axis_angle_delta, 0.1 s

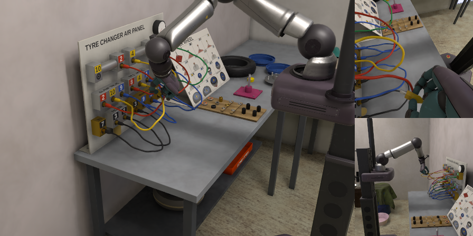R 527 215 1057, 58 -4 -81, -54 -76 -36, 2, tips 18 34 106, 19 57 108, 7 45 62, -10 42 56, -22 42 51. Base. Camera -173 1310 1616, 44 -78 -45, -87 -50 1

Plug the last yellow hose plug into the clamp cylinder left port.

position: 3.9 2.2 2.3; rotation: -0.13 0.03 0.99 11.6; gripper: 0.0; thumb: 0.2 1.4 -0.8; index: 0.3 -1.5 -0.9; middle: 0.0 -0.1 0.1; ring: 0.0 0.0 0.0; little: 0.1 0.0 0.0
base: 0.0 0.0 0.0
